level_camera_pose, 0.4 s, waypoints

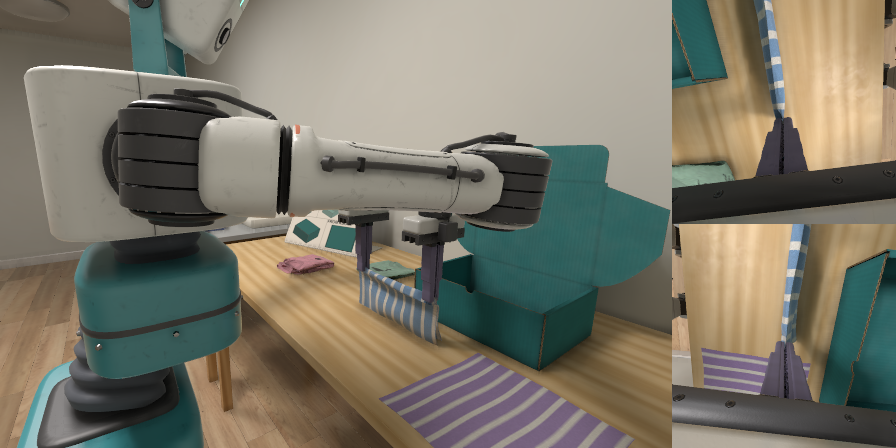R 194 284 663, 0 100 0, 85 0 53, 2. L 71 283 853, 0 100 0, -84 0 -54, 2. Base. Camera 405, 0 20 98, 100 0 0
R548571416500600500585500553002 L518571463500600500416500446002 B500500500

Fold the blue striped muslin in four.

R549571416500600500585500553000 L518571463500600500416499446000
